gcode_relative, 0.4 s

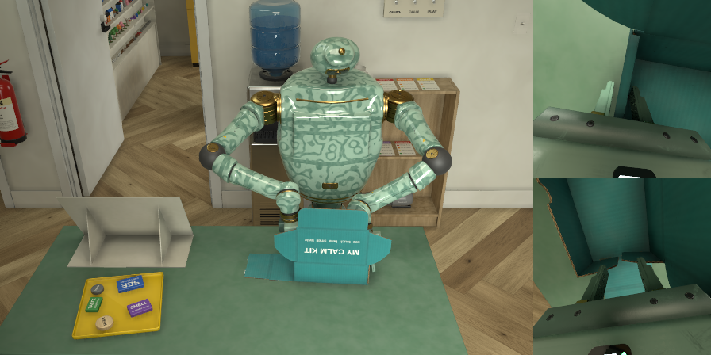R 442 -128 870, 2 14 -99, 100 -3 1, 50. L 464 113 803, 41 13 -90, -8 -98 -18, 28. Base. Camera 1961 -135 2002, -87 -5 -49, -4 100 -3

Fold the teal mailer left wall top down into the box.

T1 G91 G1 X-0.5 Y-0.1 Z1.6 A-0.1 B0.2 C-0.2 S50.2
T2 G91 G1 X-0.3 Y-3.3 Z17.5 A-7.9 B0.6 C-0.1 S19.5
